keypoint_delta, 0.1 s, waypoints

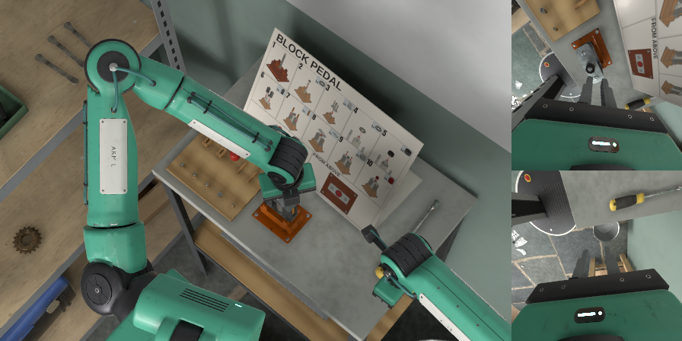R 163 1653 453, -1 100 0, 65 1 76, 29. L -46 1707 674, 0 100 0, 98 0 22, 16. Base. Camera 1857, -6 91 40, 100 7 0

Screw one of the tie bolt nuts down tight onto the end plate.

R500500501500500500500500500 L500511499497499507502499493 B500500500
